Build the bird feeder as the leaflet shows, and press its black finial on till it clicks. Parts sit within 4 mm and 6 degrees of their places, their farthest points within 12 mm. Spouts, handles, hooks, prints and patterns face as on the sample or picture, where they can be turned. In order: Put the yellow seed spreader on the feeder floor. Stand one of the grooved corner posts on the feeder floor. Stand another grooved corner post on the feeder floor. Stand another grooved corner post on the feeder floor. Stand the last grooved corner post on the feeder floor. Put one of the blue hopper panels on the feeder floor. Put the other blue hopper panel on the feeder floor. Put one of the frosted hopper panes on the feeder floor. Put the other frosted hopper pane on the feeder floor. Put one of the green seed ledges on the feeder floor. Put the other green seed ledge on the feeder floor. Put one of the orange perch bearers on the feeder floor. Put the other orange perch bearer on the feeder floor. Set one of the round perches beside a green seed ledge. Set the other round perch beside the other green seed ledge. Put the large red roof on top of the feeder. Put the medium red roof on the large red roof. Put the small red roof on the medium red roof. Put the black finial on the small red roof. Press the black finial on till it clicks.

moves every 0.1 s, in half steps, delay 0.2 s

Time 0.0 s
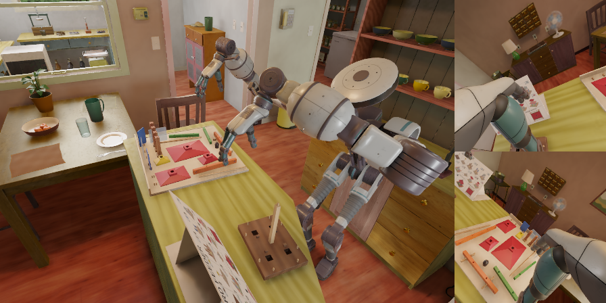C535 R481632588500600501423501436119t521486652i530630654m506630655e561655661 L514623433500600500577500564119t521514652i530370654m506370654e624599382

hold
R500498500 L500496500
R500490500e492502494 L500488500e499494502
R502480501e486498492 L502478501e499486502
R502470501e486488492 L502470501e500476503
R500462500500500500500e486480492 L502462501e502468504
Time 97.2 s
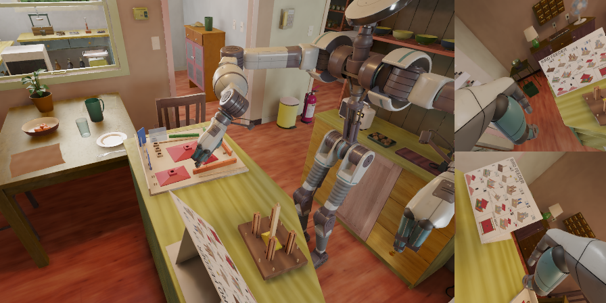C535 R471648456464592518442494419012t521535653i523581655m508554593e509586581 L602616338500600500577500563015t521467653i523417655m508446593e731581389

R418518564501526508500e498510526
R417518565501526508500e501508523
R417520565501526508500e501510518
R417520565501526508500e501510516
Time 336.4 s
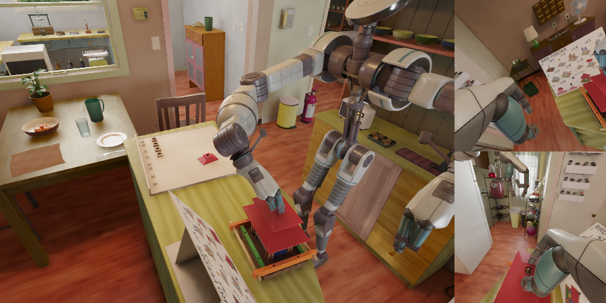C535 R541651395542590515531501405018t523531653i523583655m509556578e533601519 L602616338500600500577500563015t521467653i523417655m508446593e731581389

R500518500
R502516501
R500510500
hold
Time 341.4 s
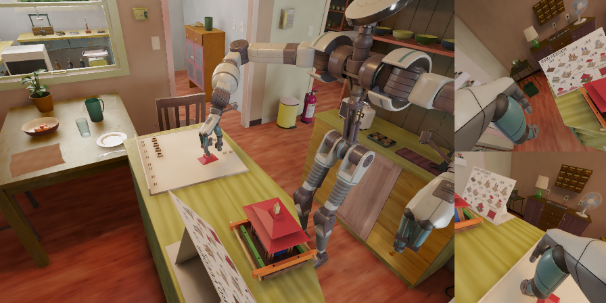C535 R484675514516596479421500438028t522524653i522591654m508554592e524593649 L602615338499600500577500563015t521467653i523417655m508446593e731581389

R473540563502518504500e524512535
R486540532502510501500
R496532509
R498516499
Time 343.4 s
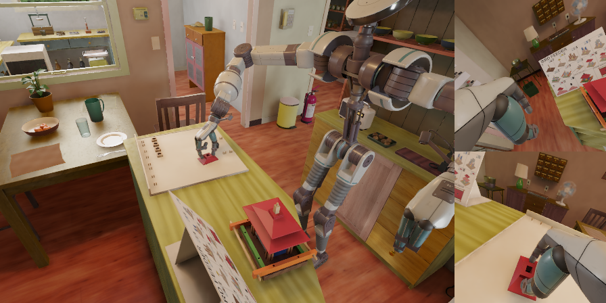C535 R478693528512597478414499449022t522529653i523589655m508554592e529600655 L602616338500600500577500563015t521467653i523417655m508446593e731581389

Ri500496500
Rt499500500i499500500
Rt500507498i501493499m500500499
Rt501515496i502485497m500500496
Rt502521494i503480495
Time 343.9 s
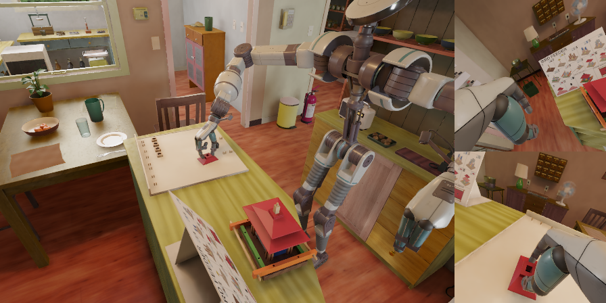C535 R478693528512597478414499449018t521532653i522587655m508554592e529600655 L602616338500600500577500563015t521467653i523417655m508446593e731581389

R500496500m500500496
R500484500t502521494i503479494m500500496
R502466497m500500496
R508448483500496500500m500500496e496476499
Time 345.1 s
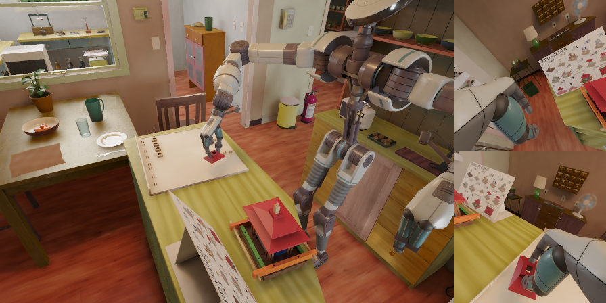C535 R490673503516597482428499430016t522534653i523585655m509555580e519592639 L602616337500600500577500563015t521467653i523417655m508446593e731581389

R544464408498474499500e472482424
R544462408498474499500e474478418
R542464409500474500500e476482418
R544466411500474500500e479488414
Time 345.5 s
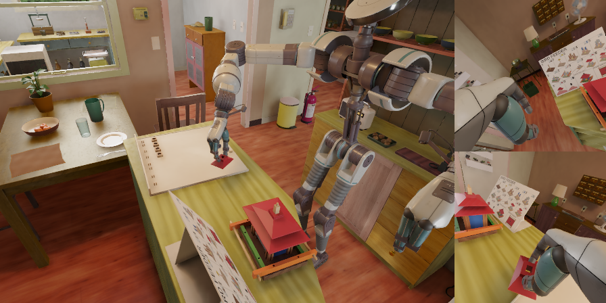C535 R501665481520597486446499416016t521534653i523585655m509556579e513589622 L602616338500600500577500563015t521467653i523417655m508446593e731581389

R544466408498474499500e483488412
R544464408498474499500
R544462408500474500500
R544466411500474500500
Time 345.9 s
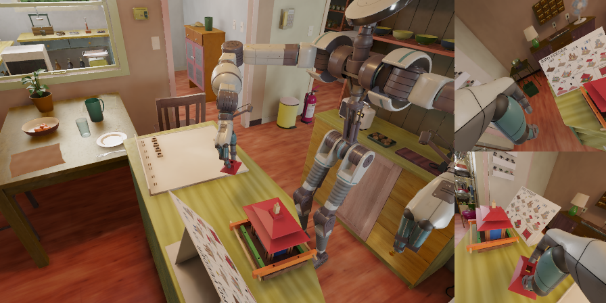C535 R509658463523597490462499408016t522534653i523585655m509556579e509586603 L602616338500600500577500563015t521467653i523417655m508446593e731581389

R545464409498474499500e499494407
R545466409498474499500e504494404
R544464408499474502500e508498402
R544468411500474500500e512504400
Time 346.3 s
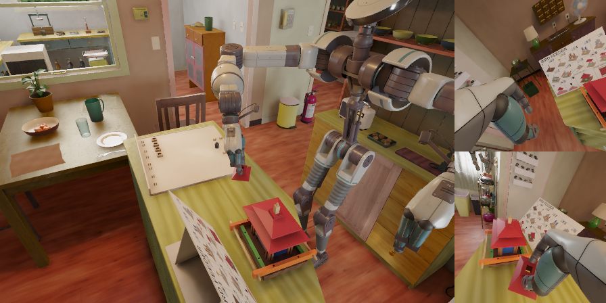C535 R520649441525597495484499401016t522534653i523585655m509556579e509585582 L602616338500600500577500563015t521467653i523417655m508446593e731581389

R545466409500474500500e516506398
R544462408499474502500e522502397
R545464409497474500500e529502394
R545464409498474499500e536500392
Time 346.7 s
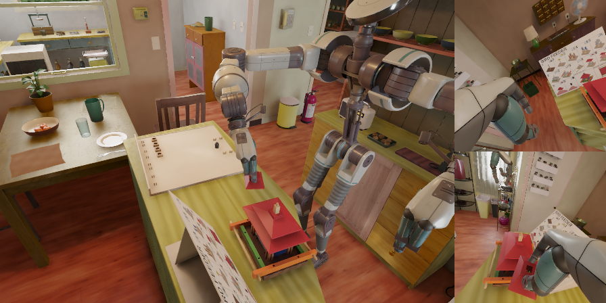C535 R529642421525597501504500400016t521534653i523585655m509556579e512586559 L602616338500600500577500563015t521467653i523417655m508446593e731581389

R544466411500476500500
R542476414499476502500
R537484423499478502500
R523508452500486500500
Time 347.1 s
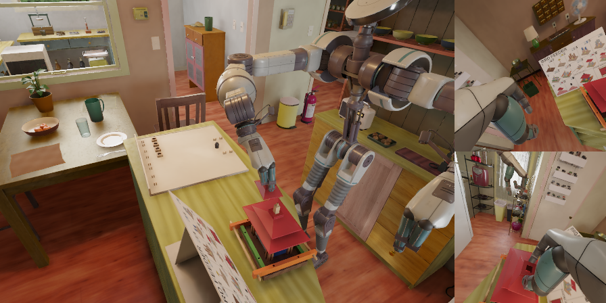C535 R538635402525597505523499403016t522534653i523585655m509556579e521586536 L602616338500600500577500563015t521467653i523417655m508446593e731581389

R509524482e516510475
R498522499
hold
R500500503
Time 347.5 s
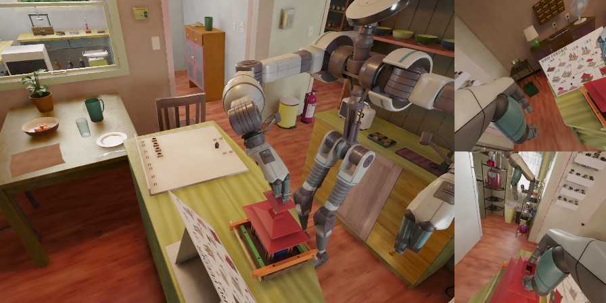C535 R542638395525597508530500405016t522534653i523585655m509556579e526588527 L602616337500600500577500563015t521467653i523417655m508446593e731581389

hold
hold
hold
R499502502
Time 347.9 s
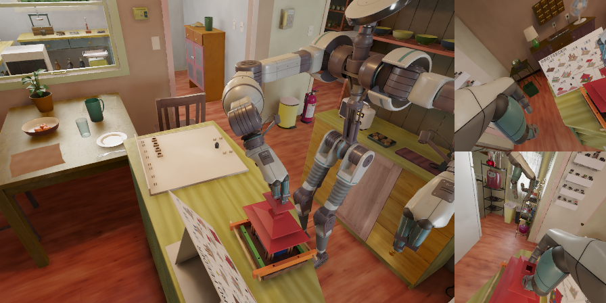C535 R542638395525597507529499404016t522534653i523585655m509556579e526588527 L602616338500600500577500563015t521467653i523417655m508446593e731581389

R498506503500500503500
R498510503
R500510500
R500512500
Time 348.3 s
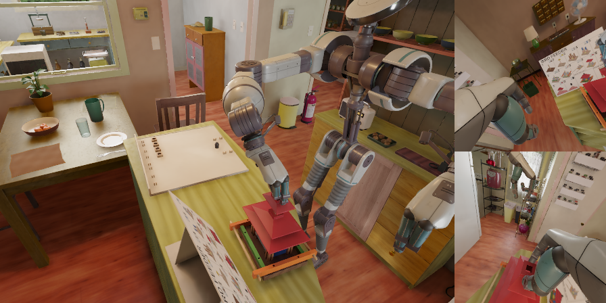C535 R541639396523597507529500404016t522534653i523585655m509556579e526589527 L602616338500600500577500563015t521467653i523417655m508446593e731581389

R500512500
R500512500
R500512500
R500510500
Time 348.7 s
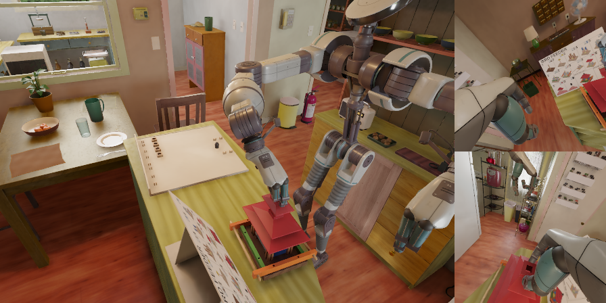C535 R541641396523597507529500404016t522534653i523585655m509556579e526590528 L602616337500600500577500563015t521467653i523417655m508446593e731581389

R500506500
hold
hold
R500512500
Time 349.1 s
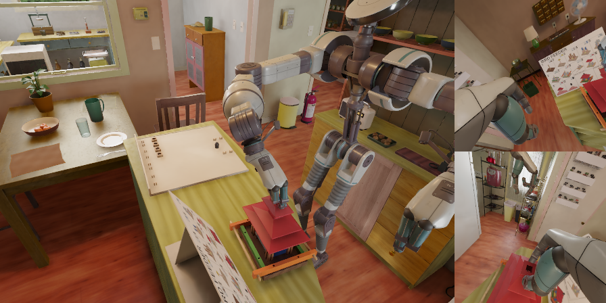C535 R541643396523597507529500404016t522534653i523585655m509556579e526591527 L602616338500600500577500563015t521467653i523417655m508446593e731581389

R500524500
R500528500
R500520500
R500516500e499500502
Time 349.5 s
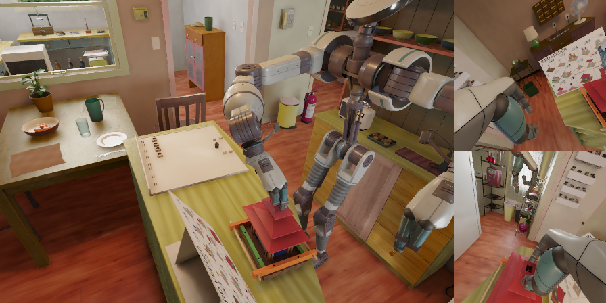C535 R541647396523597507529500404016t522534653i523585655m509556579e527594527 L602616338500600500577500563015t521467653i523417655m508446593e731581389

R500514500
R500508500
hold
hold
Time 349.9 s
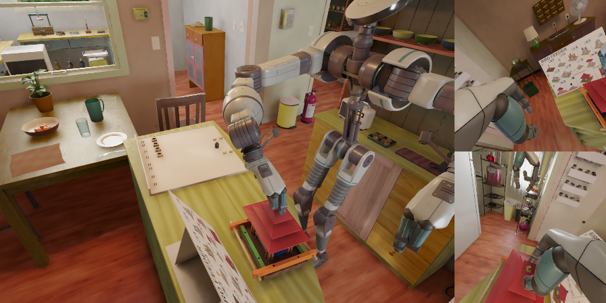C535 R541650396523597507529500404016t522534653i523585654m509556579e526594527 L602616338500600500577500563015t521467653i523417655m508446593e731581389

hold
Rt501510498i501489498
Rt499500500i500499500
Rt500499500i500501500
hold
Rt501500500i500501500
Rt500499500i500501500
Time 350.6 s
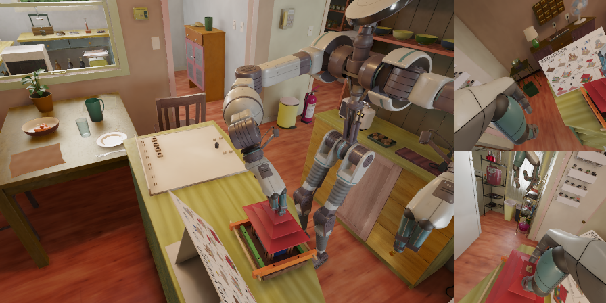C535 R541650396523597507529500404019t521532653i522587655m509556579e526594527 L602616338500600500577500563015t521467653i523417655m508446593e731581389

Rt500497500i499503500
hold
Rt500497500i500502500m500499502
Rt500498500i500499500m500499507
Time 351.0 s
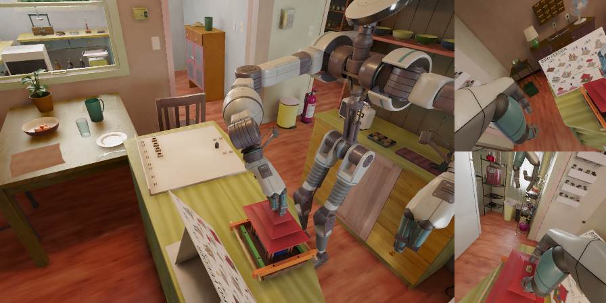C535 R541650396523597507529500404023t521529653i522589655m509556579e526594527 L602616338500600500577500563015t521467653i523417655m508446593e731581389

Rt500498500i500499500m500500507
Rm500500508
R500490500m500500507
R500474500m500499505
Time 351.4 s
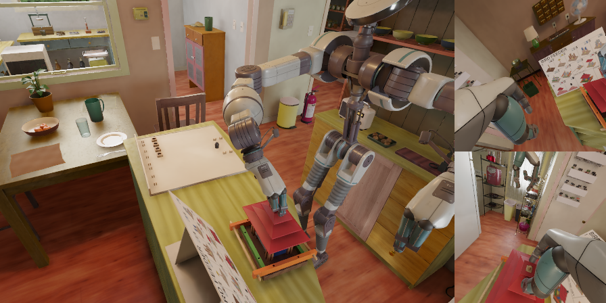C535 R541650396523597507529500404024t521527653i522589655m509555588e527594527 L602616338500600500577500563015t521467653i523417655m508446593e731581389

R500454500m500500503
R500438503m500500502
R492444524
R481468558499502502500e465476561
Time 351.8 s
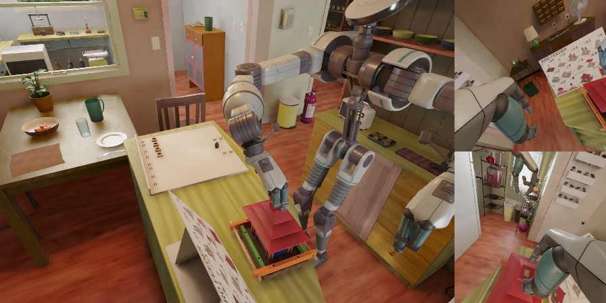C535 R541639396523597507529500404024t521527653i522589655m509554592e526590528 L602616337500600500577500563015t521467653i523417655m508446593e731581389

R470496587498502503500e453488590
R466514599498500503500e453502600
R466530602500500503500e458514601
R467532598500502503500e465516601
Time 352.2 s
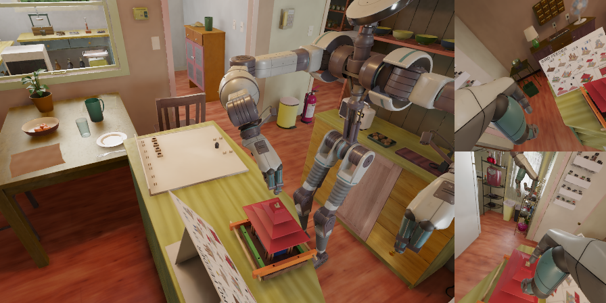C535 R536638412520598505529499404024t521527653i522589655m509554593e517587545 L602616338500600500577500563015t521467653i523417655m508446593e731581389

R468528596500502503500e472512601
R467528598499500504500e478510601
R468532601e482512601
R466528599499502502500e488512600
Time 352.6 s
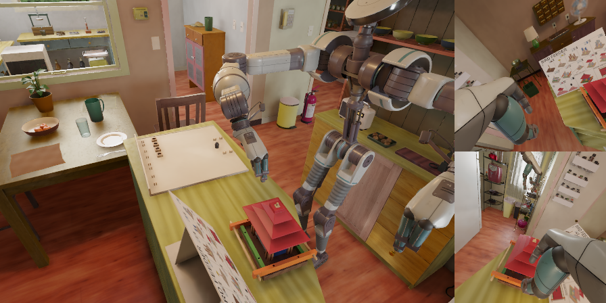C535 R529645433517598504527499404024t521527653i522589655m509554593e511590567 L602616337500600500577500563015t521467653i523417655m508446593e731581389

R466528599499502502500e492512601
R467530598499500504500e496512599
R467532598499500504500e500512597
R467528598500502503500
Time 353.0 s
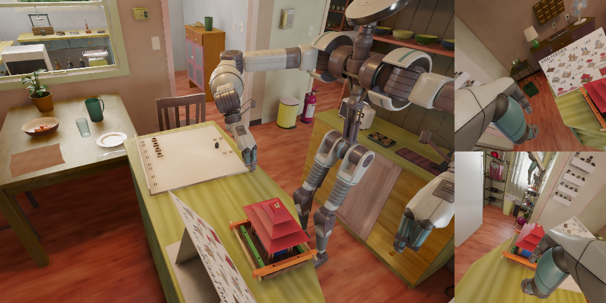C535 R522651455515599503526499404024t521527653i522589655m509554593e509592590 L602616338500600500577500563015t521467653i523417655m508446593e731581389

R467528598500502503500
R467528598500502503500e515510594
R467528598499500504500e518504593
R467528598499500504500e522506591
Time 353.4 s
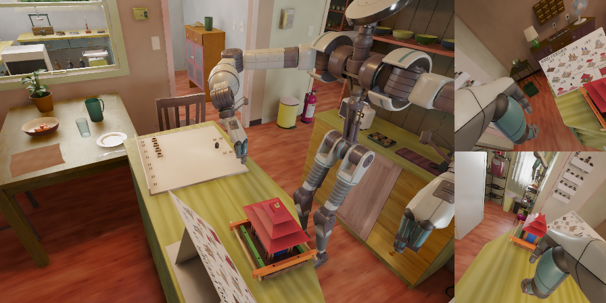C535 R514658480511599501525498403024t521527653i522589655m509554593e511595611 L602616338499600500577500563015t521467653i523417655m508446593e731581389

R469532599500502503500e526510589
R467528598500502503500e528506586
R467530598499500504500e532504584
R467532598499500504500e535504581
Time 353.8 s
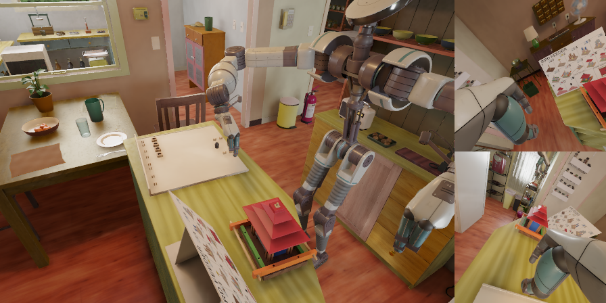C535 R507664501508600500524498403024t521527653i522589655m509554593e517597631 L602616338500600500577500563015t521467653i523417655m508446593e731581389

R467528598499502504500e536500579
R469530599e538500576
R467530598500502503500e540500570
R466526597499502504500e542498568
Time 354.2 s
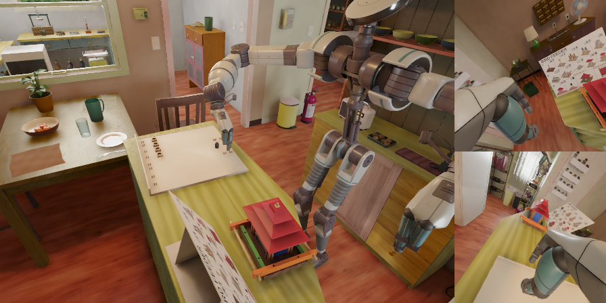C535 R502670520506600499524498403024t521527653i522589655m509554593e525597649 L602616338500600500577500563015t521467653i523417655m508446593e731581389

R469530599499502504500e542498564
R469532599e541498558
R466528592499500504500e539494551
R472540584499500504500e533498542
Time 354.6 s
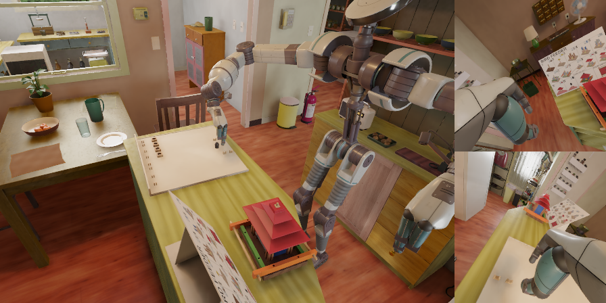C535 R493677544502600498522497403024t521527653i522589655m509554593e534597663 L602615338499600500577501563015t521467653i523417655m508446593e731581389

R481542563
R489538532
R494528508
R498514499
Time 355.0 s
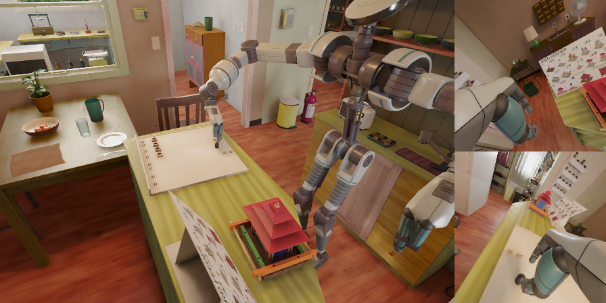C535 R490684555501600497522497403024t521527653i522589655m509554593e539597669 L602615338499600500577500563015t521467653i523417655m508446593e731581389

hold
R503500500500502500500
hold
hold
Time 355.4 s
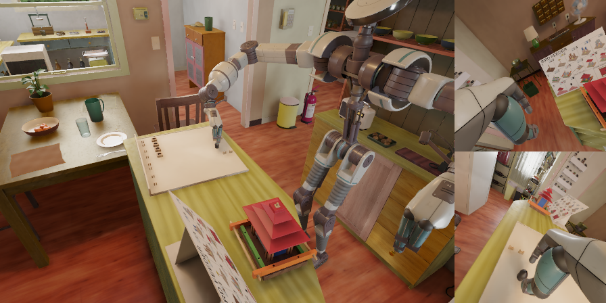C535 R490686555501600497522497402024t521527653i522589655m509554593e539598669 L602616337500600500577500563015t521467653i523417655m508446593e731581389

R498514499t500503500i500497500
R498530499t501504499i501495499m500500499
R500538500t500501500i500498500m500501500
R500532500t500501500i500498500
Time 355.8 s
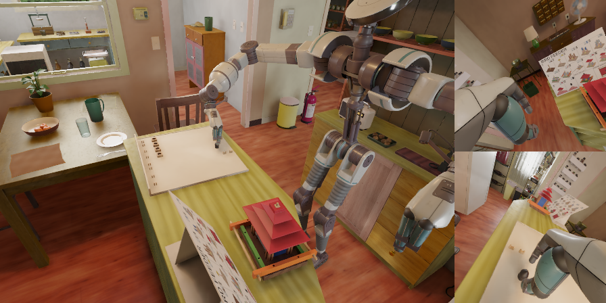C535 R490690555501600497522497402020t522530653i523586654m509554592e539599668 L602616338500600500577500563015t521467653i523417655m508446593e731581389

R500518500t500506499i500494499m500500498
Rt500499500i500499500m500500501
Rt500500501m500500501
Rt500498501
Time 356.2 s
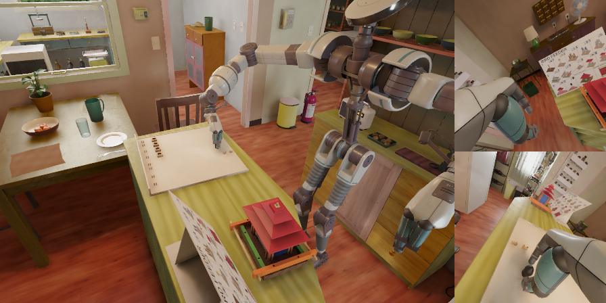C535 R490694555501600497522497402016t522532652i523583654m509554592e538601667 L602616338500600500577500563015t521467653i523417655m508446593e731581389

Ri500499500
Rt500504500i501496500
Rt500506500
Rt500506500i500496500
Rt500505500i500496500
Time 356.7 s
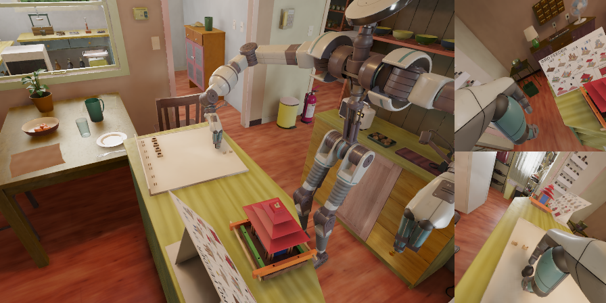C535 R490694555501600497522497402015t521533653i523582655m509555593e538601667 L602616338500600500577500563015t521467653i523417655m508446593e731581389

Rt500505500i500496500
Rt500501500i500499500
Rt500507498i501494498m500500498
Rt501512496i502488496m500499496
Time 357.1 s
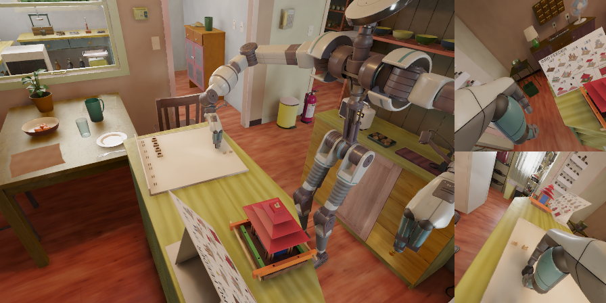C535 R490694555501600497522497402010t522537654i523580655m509555593e538601667 L602616338500600500577500563015t521467653i523417655m508446593e731581389

Rt501516495i502485495
R500498500m500500496
R500484500t501516496i502485496m500500496
R502464497m500500496
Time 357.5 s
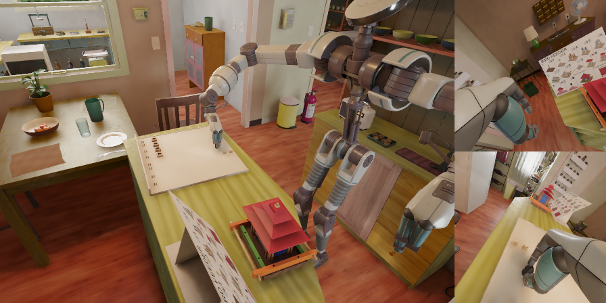C535 R490694555501600497522497402007t521538653i523579654m509554589e538601667 L602616338500600500577500563015t521467653i523417655m508446593e731581389

R507446480m500500496e497480500
R514440458e488480489
R522448429500498500500m500500496e476490472
R531462408
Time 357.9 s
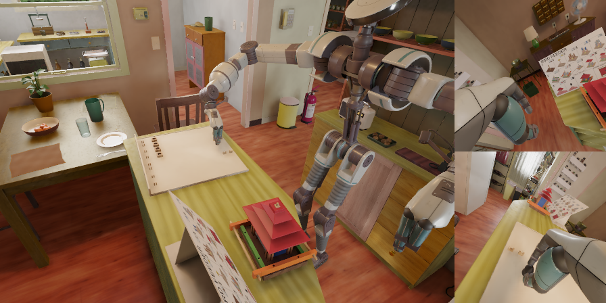C535 R492682549501600497522497402007t521539653i523579655m509554584e538597667 L602615338500600500577500563015t521467653i523417655m508446593e731581389

R534468398m500500496
R534466398500498500500
R535468399e458498439
R535468399m500502499e459496435
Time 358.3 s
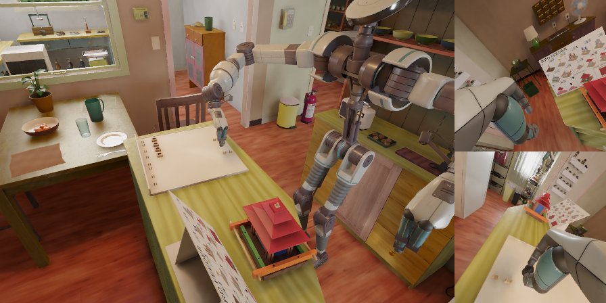C535 R499675527501600498523498403007t521539653i523579655m509554579e530598656 L602616337500600500577500563015t521467653i523417655m508446593e731581389

R535466399e461496431
R535466399499498502500e462496427
R534470401e463496423
R532468399e465496419
